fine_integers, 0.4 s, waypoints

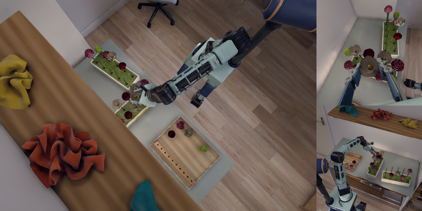R 566 -155 345, 25 -52 -82, -90 -43 0, 47. Base. Camera 647 80 1260, -13 -12 -98, -66 75 0
56587,-15522,34466,23028,-14607,7259,4715,0,0,0

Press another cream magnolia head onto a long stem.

55521,-30309,35244,21671,-16026,6904,4535,-2,0,-2
